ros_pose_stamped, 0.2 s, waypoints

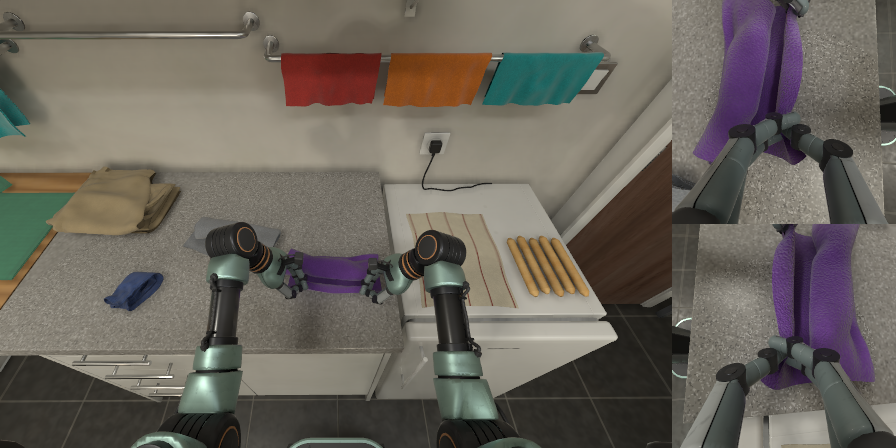R 478 -77 196, 10 52 -85, 99 0 12, 0, tips 0 -4 144, 12 -8 142, -12 8 146. L 486 85 207, 11 -46 -88, -99 1 -12, 0, tips 0 4 144, 12 9 141, -12 -7 147. Base. Head 0 50. Camera 130 0 868, 64 0 -77, 0 -100 0
right_pose: {position: {x: 0.4777, y: -0.0773, z: 0.1960}, orientation: {x: -0.668, y: -0.691, z: -0.229, w: 0.151}}
right_gripper: {position: 0.0000}
right_thumb: {thumb_x: 0.0000, thumb_y: -0.0035, thumb_z: 0.1444}
right_index: {index_x: 0.0115, index_y: -0.0078, index_z: 0.1421}
right_middle: {middle_x: -0.0115, middle_y: 0.0078, middle_z: 0.1461}
left_pose: {position: {x: 0.4857, y: 0.0853, z: 0.2072}, orientation: {x: 0.673, y: -0.698, z: 0.209, w: 0.125}}
left_gripper: {position: 0.0000}
left_thumb: {thumb_x: 0.0000, thumb_y: 0.0042, thumb_z: 0.1444}
left_index: {index_x: 0.0115, index_y: 0.0088, index_z: 0.1414}
left_middle: {middle_x: -0.0115, middle_y: -0.0068, middle_z: 0.1468}
base: {forward: 0.0000, left: 0.0000, turn_left: 0.000}
head: {pan: -0.002, tilt: 0.878}

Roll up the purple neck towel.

right_pose: {position: {x: 0.4854, y: -0.0775, z: 0.2029}, orientation: {x: -0.674, y: -0.689, z: -0.211, w: 0.163}}
right_gripper: {position: 0.0004}
right_thumb: {thumb_x: 0.0000, thumb_y: 0.0232, thumb_z: 0.1258}
right_index: {index_x: 0.0115, index_y: -0.0204, index_z: 0.1339}
right_middle: {middle_x: -0.0115, middle_y: -0.0160, middle_z: 0.1338}
left_pose: {position: {x: 0.4964, y: 0.0853, z: 0.2151}, orientation: {x: 0.678, y: -0.696, z: 0.191, w: 0.137}}
left_thumb: {thumb_x: 0.0000, thumb_y: -0.0232, thumb_z: 0.1256}
left_index: {index_x: 0.0115, index_y: 0.0206, index_z: 0.1334}
left_middle: {middle_x: -0.0115, middle_y: 0.0194, middle_z: 0.1331}
base: {forward: 0.0001, left: 0.0001, turn_left: 0.000}
head: {pan: -0.002, tilt: 0.876}
